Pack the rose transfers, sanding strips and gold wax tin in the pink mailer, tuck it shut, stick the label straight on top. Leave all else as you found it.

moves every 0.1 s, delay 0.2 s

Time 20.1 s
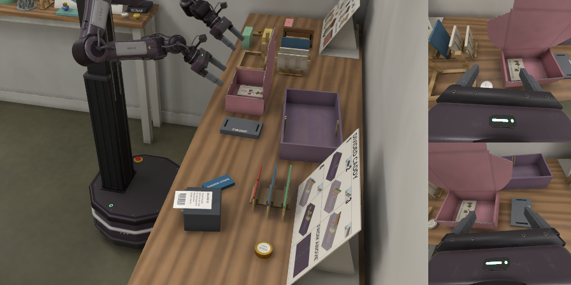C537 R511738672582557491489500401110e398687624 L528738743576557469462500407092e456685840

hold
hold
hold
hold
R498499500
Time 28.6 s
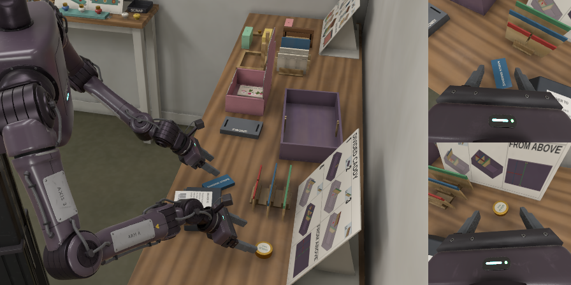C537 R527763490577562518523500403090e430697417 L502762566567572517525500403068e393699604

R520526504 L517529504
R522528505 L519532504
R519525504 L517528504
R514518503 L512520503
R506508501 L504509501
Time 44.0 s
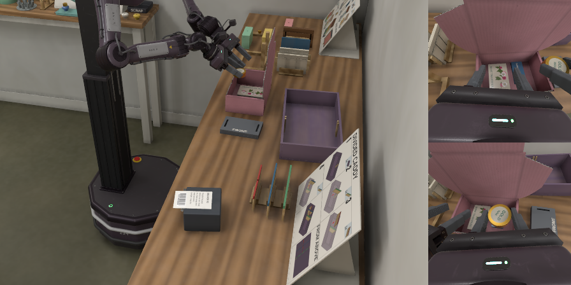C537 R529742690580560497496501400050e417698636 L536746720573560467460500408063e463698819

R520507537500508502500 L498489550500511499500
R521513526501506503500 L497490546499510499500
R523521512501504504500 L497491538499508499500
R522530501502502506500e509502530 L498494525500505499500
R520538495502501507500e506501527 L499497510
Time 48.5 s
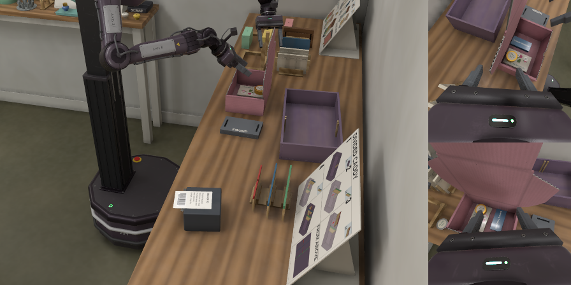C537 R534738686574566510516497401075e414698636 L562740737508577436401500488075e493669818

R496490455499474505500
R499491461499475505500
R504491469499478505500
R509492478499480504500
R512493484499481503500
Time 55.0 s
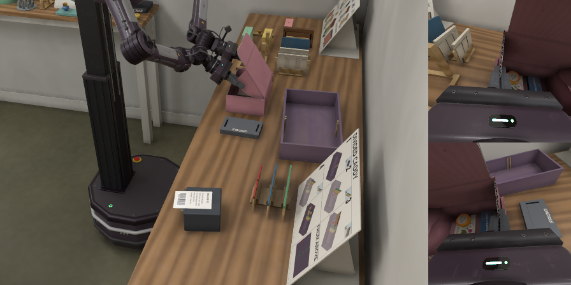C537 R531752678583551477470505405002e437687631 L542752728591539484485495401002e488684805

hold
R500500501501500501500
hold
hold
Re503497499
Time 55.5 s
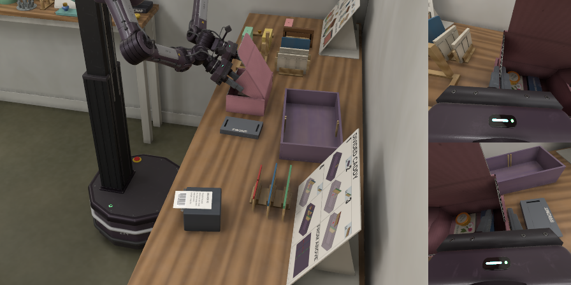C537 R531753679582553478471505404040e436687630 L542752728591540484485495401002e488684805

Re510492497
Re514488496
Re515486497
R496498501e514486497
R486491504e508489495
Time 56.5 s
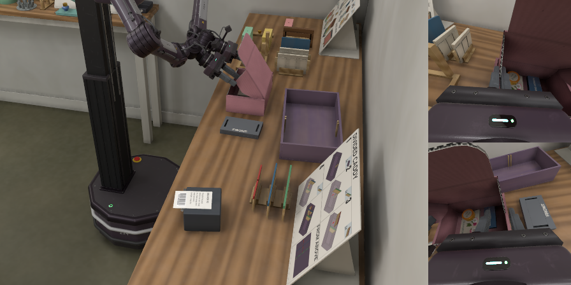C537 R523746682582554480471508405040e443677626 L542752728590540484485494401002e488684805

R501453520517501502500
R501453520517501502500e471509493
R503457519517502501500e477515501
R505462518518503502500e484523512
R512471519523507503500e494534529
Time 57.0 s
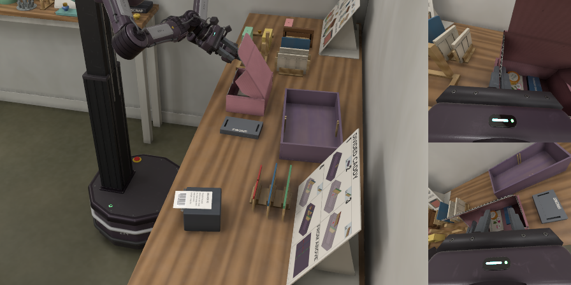C537 R522719693580561496468536412040e430679620 L542752728590540484485494401002e488684805

R521479519529514505500e500548549
R527484520533518507500e504552566
R529486521534519507500e507542572
R526491521533517507500e507529566
R523498522532514508500
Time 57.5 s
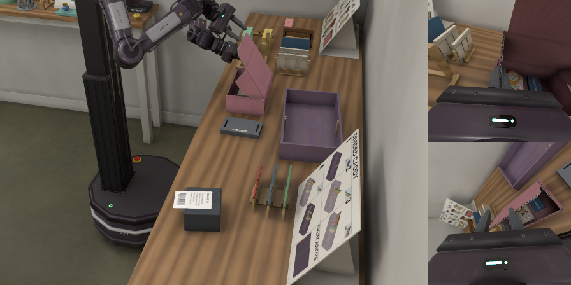C537 R532706703575565512447569451040e429701647 L542752728590540485486495401002e488684805

R519506522530509508500
R514512522527505507500
R510514519523503506500
R507512515519502505500
R501510510512501503500
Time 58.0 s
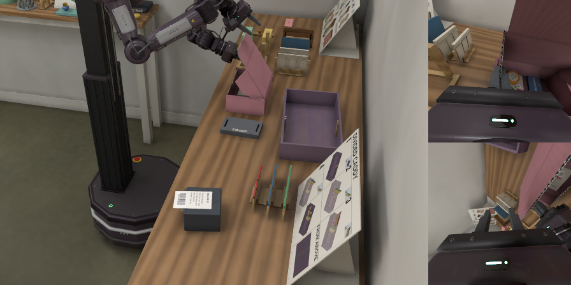C537 R543709716568564535431572504040e430708673 L542752728590540484485495401002e488684805

R494510506506501502500
R486514504503500502500
R482518504501500502500
R483523503500500504500
R488527502501500505500
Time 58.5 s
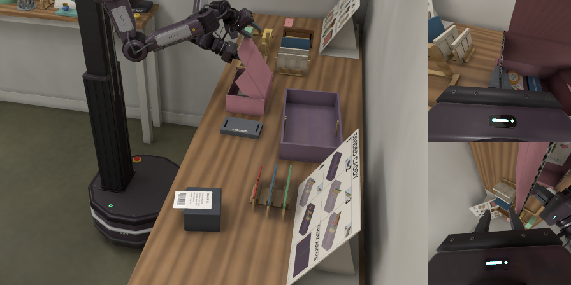C537 R541716720565561544427566517040e424709676 L542752728590540484485495401002e488684805

R495528500501500505500e495501501
R501528499500500504500e501500501
R504517498
R503503498499500498500
R501496499
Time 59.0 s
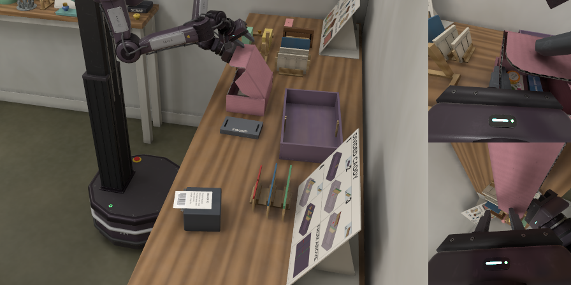C537 R537728721560565545422560518040e421710676 L542752728590540484485495401002e488684805

hold
hold
hold
L497501500500501501511
hold
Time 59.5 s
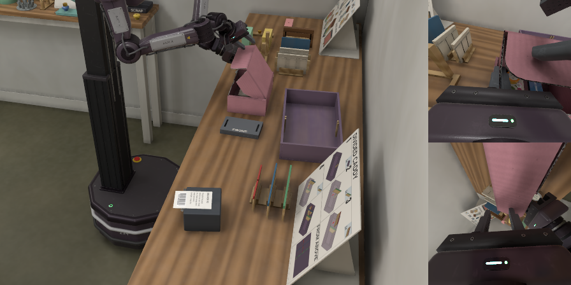C537 R537728721561565545423561517041e421710676 L543752728590540485485495401002e488684805

hold
hold
L495498500
L484492502
L474488504
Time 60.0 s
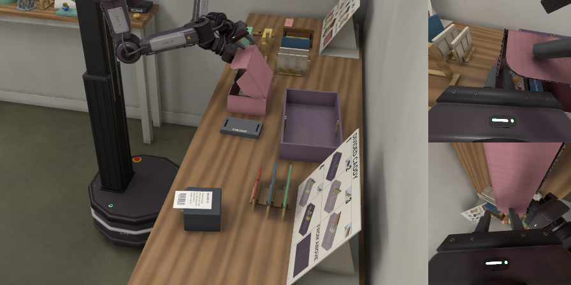C537 R537728721561565545423561517040e421710676 L542753729590541484485495401013e488684806

L474488505
L480490505
L488494507e495504503
L495497511500499499500e492504510
L500498519e491501519
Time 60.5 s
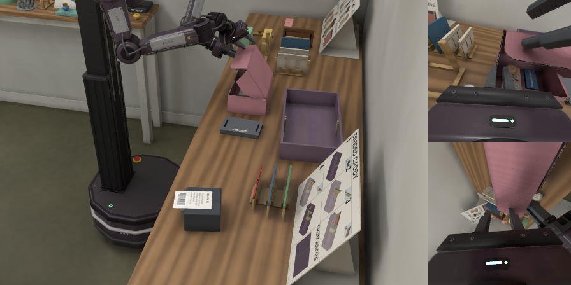C537 R537727721562564545423561518040e421710676 L531748731590541484484495401013e488684807

L506499525500501500500e492495529
L511500529501504501500
L516501526503508501500
L524503513505516503500
L529505500507523506500
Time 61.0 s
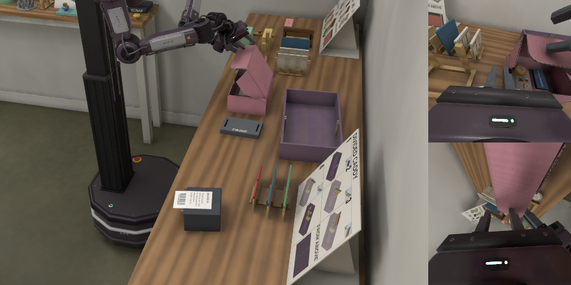C537 R537727721562565545423561518040e421710676 L535748744588542480479497402013e485678822

L530505494508526507500
R500501499 L528506491509527507500
L528506490509527507500
L528506491509526507500
L529505492509526507500e520482482
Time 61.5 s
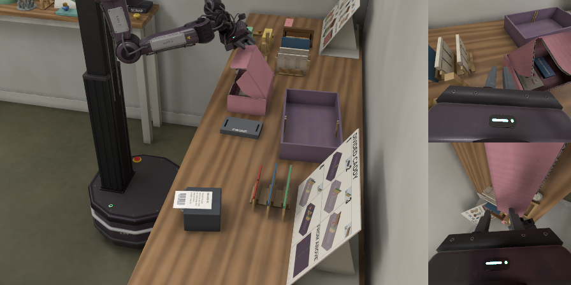C537 R537728721562565545423561518040e421710676 L552751742566556450437506423013e488662832

L528505492509526507500e523484474
L528505492509526507500
L526505493508526507500
L524504493508524506500
L521505492507521506500
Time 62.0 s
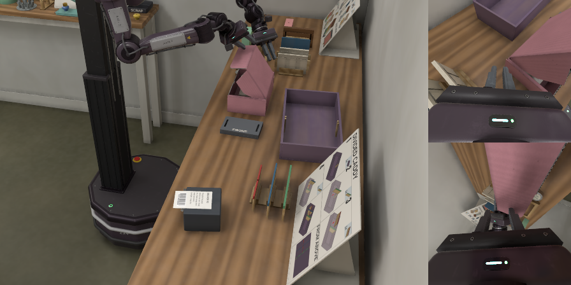C537 R537728721562565545423561518040e421710676 L566754739533571437409505459013e497656822

L514506485505516504500
L506509478504511502500
L498514471503506501500
L494514467
L492512474
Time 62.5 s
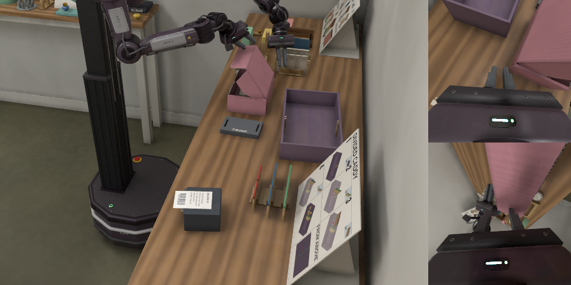C537 R537728721562565545423561518040e421710676 L575759731507579439401500489013e504660794

L492508484
L490506493
L487503499
L490500502
hold
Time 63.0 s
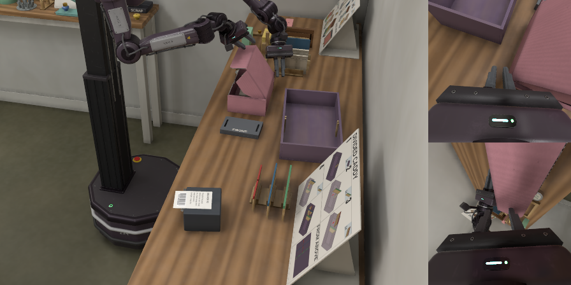C537 R537728721562564545423561518040e421710676 L571765721506579439401500490013e502665784

hold
R500510499 L496500499500501500500
R500519499499501498500 L495500498500502500500
R499523499498501495500
R498523499497500491500 L496501498
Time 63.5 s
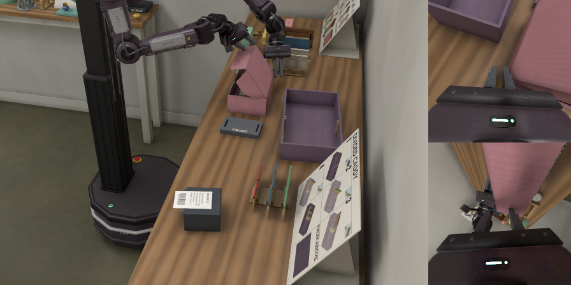C537 R537730721562564545423562518040e420710675 L570765721506579439400501491013e503665785

R496523500497500489500
R495524500497500488500
R496523500497501488500
R497519499497501489500
R498513499
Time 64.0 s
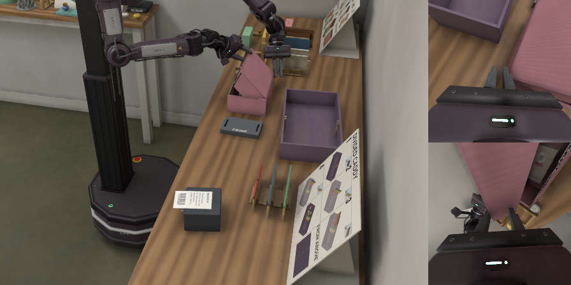C537 R535742722572554543435575515041e411711669 L570765721506579439400501491013e503665785

R500505498
R501503498499500499500
hold
hold
R499510498499501498500
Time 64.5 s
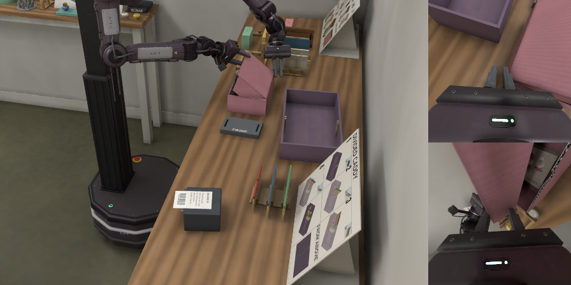C537 R534746722577549542442580514041e408710668 L570765721506579439400501491013e502665784

R497518498498501495500
R496520500498500496500
R496515500499500498500
R495510502500500503500
R495507503501500508500e503500507
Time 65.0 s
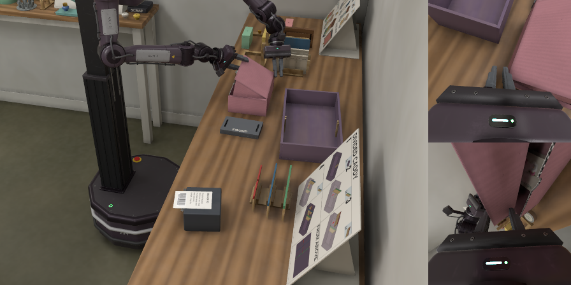C537 R533752722579545541446583513042e406710668 L570765721506579439400501491013e502665784

R495503506503500514500
R493504508505500520500
R494504506505500520500
R496505503504500517500
R497504501502499511500
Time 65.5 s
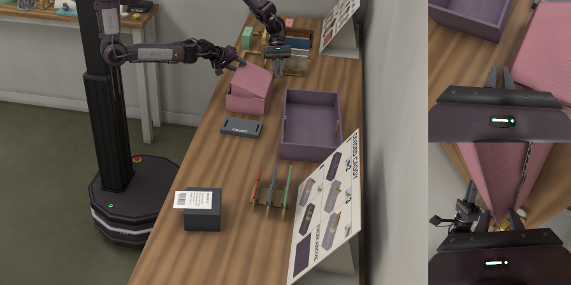C537 R530755725565562544426565518041e409711672 L570765720506579439400501491013e502665784

L497499500
L497499500
hold
R498498500
R493489502
R489478503
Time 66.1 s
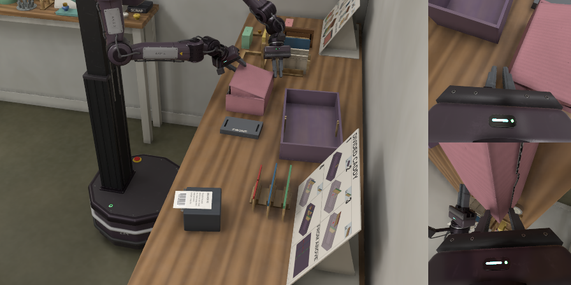C537 R529756725559567545420557519041e412711673 L570766720506579439400500491013e502665784

R490477502
R494483499499501499500 L497498500500500500500
R501488496498502498500
R507491492498502497500
R514492486496503495500
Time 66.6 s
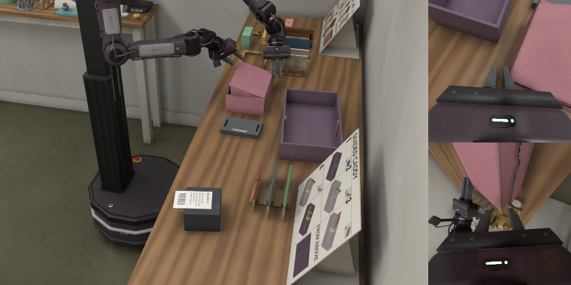C537 R525748726559567544421558519040e408711672 L569766720505579439400500491013e502665784

R519493482495504494500
R518497484495503495500e511500497
R515501488496502496500
R511508492498502498500
R509514495
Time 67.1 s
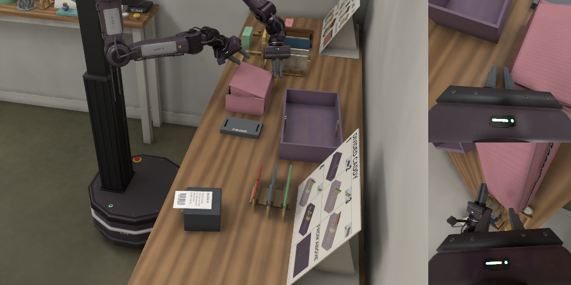C537 R534744718567565535427566518040e412711669 L569766720505579439400500491013e503665785

R504519498
R499521500
R497521500
R497518500
R498510500
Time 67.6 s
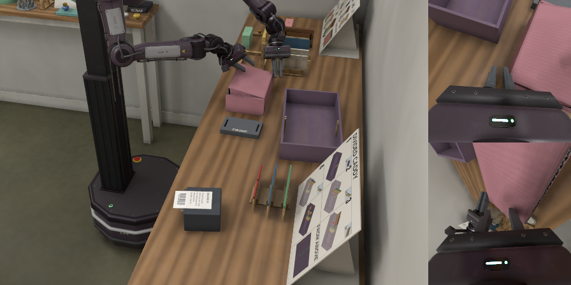C537 R538752716569564534428567518040e414710669 L569765720505579439400500491013e503665785

hold
R499500500
hold
R498498499500500500503 L498496502
R496487498500500500503 L499487507
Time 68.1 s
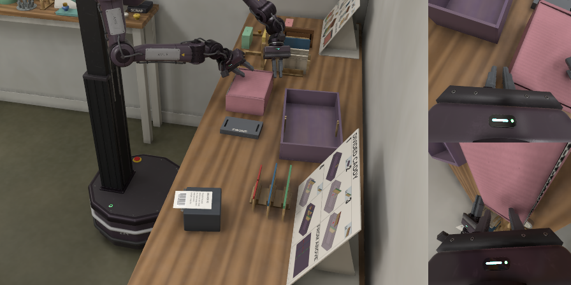C537 R537757716569564534428567518040e414710669 L569766720505579439400500491013e502665784

R493475496 L499476513
R490470494500500499500 L498470519499498500500
R487473489 L493471522499495499500
R485481482499500498500e486499493 L485478525498490498500
R482491474498500497500e481498489 L478485526496485498500
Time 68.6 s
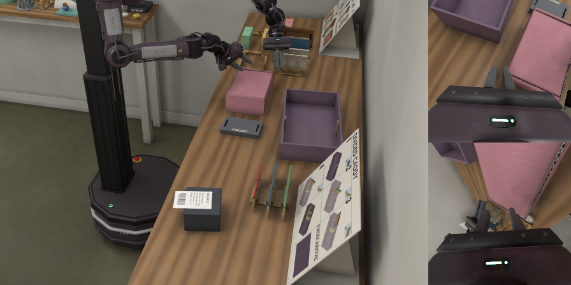C537 R534746713569564534428567518043e410710666 L569754728508578438401501488013e505654800

R479497466497500496500e477495483 L472490528494481497500
R477501459497500495500e473492479 L468492530494479496500
R475502456497500495500e471490478 L466492532494478496500
R474503455497500495500 L466492533494477496500
R475503455497500495500 L467493533493477496500
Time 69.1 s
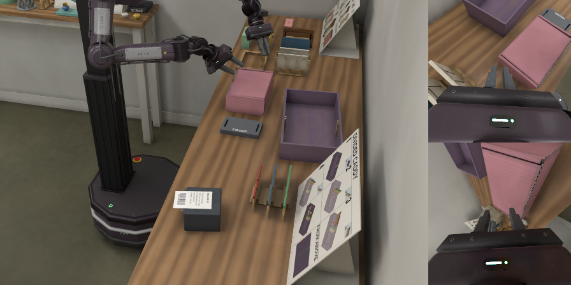C537 R522744694574561530434573515043e394707657 L554748744536571439412504453013e492650832

R475503456497500495500 L467494533493477496500
R475503455497500495500 L467494534494477496500
R475503455497500495500e475482485 L467494534494478496500
R475502456497500495500e476482488 L471495530495481497500
R474503456497500495500e478481489 L477496524496485497500
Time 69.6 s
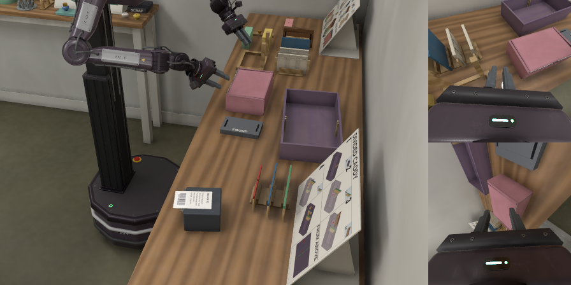C537 R509746669579555527441580510043e378697645 L536744763565561454441502419013e473651849

R475503455496500495500 L486498513497491498500
R475503456496500495500 L495500504499497499500
R475503456497501496500
R476503457497501496500
R478502462497500496500
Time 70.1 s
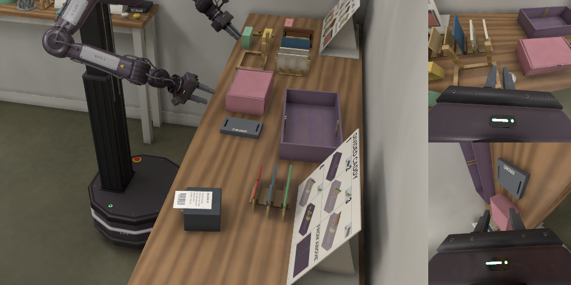C537 R495747645584549524448585505043e367686639 L530743770573557462454500411013e469651852

R482501471498500496500
R490501484 L499500500
R496500495
R500499500499500500500
R500500501
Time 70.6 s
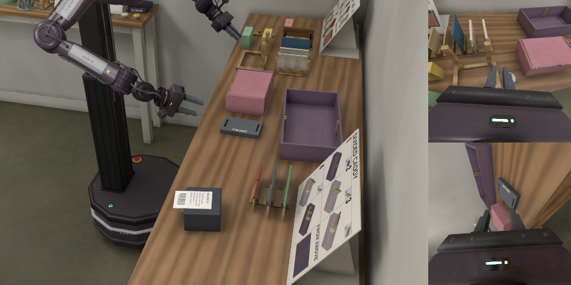C537 R488748632586546522453588503043e364681637 L530743770573557462454500411013e469651851

R499500501
hold
hold
hold
hold
R499500500
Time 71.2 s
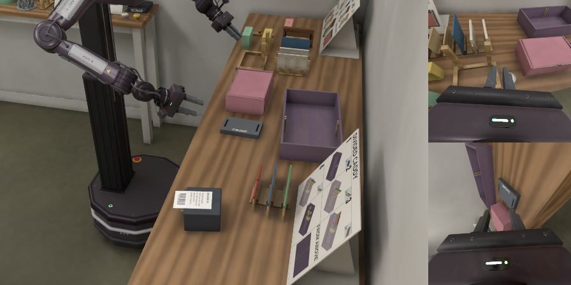C537 R488748632586546522453588502043e364681637 L530744770572557462454500411013e469651851

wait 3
B500498500
B500493500
B500486500
B500478500
B500470500
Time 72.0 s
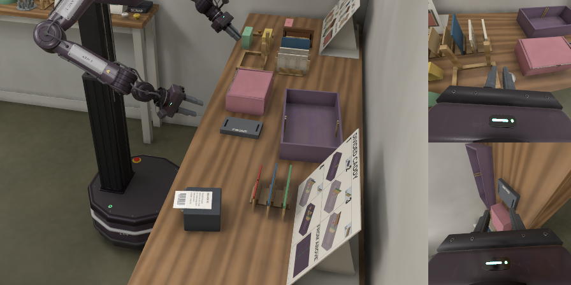C537 R487748630586546522453588501043e363681635 L529744768572557462454500411013e469651849

B500464500
B500458501
B500453501
B500448500
B500444500
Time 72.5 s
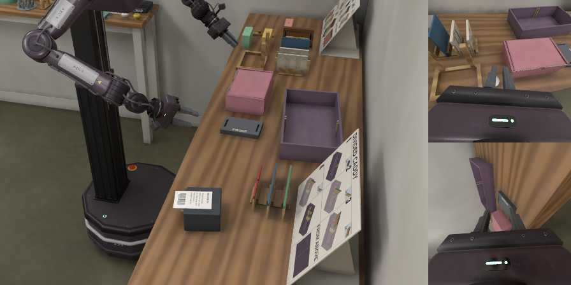C537 R483748609586546522453588502043e359681614 L525744747573557462454500411013e464651828

B500441501
B500439501
B500438500
B500437500
B500438501
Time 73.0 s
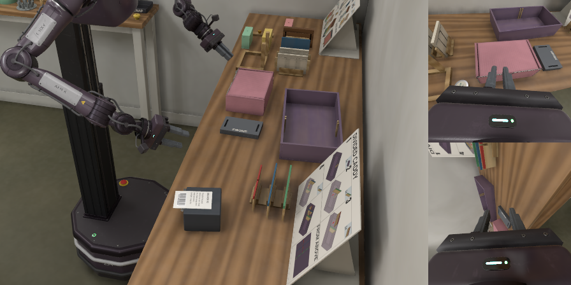C537 R476748577586546522453588502043e351681582 L517744715573557462454500411013e456651797

B501440501
B501443500
B500446500
B500450501
B500455501
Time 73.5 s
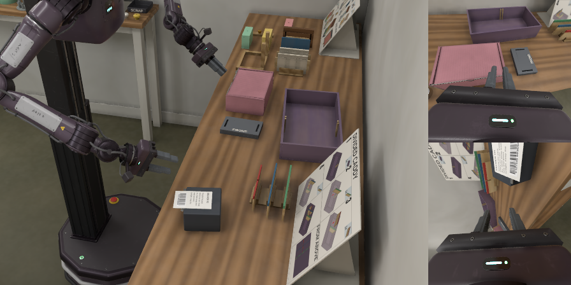C537 R469749545586546522453588502043e345681550 L510743683573557462454500411013e449651765

B500461500
B500467500
B500474500
B500481500
B500489500
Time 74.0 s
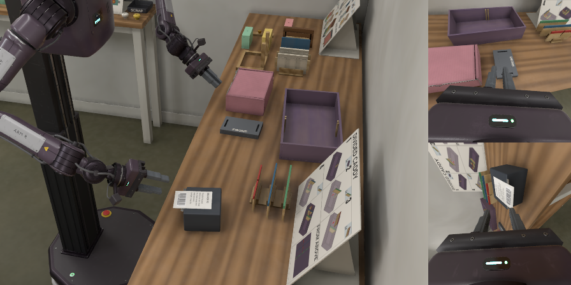C537 R464749525586546523453588502043e340681530 L506743663573557463454500411013e445651745

hold
hold
hold
hold
hold
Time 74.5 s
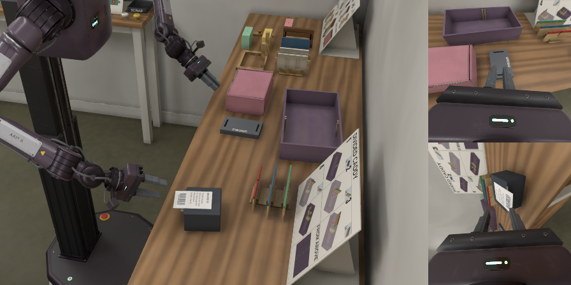C537 R464748523586546522453588501043e340681528 L505744662573557462454500411013e444651742

R500502500
R505511506
R511519511
R515520512
R517518509501501499500
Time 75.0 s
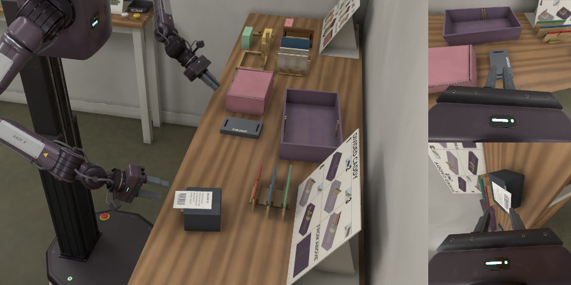C537 R467753525586546522453588502043e343685528 L505743661573557462454500411013e444651742

R519515504
R519511501500500500500
R512505499
hold
hold
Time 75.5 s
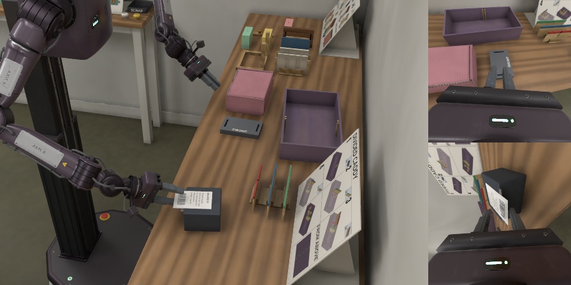C537 R476760527587545522453588502043e351691529 L505744661573557462454500411013e444651742

hold
hold
hold
R499500500500500500460
R499500500500500500460
R499499501500500500460
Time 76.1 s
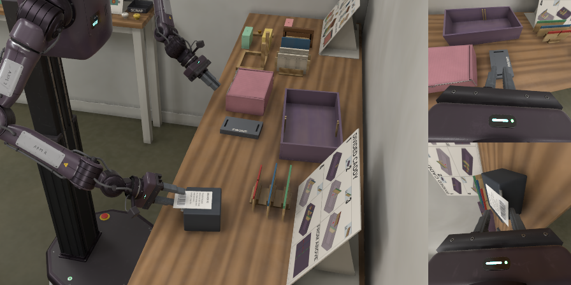C537 R476761527586545522453588502043e352692529 L505744661573557462454500411013e444651742

hold
hold
R501498500500500499472
hold
hold
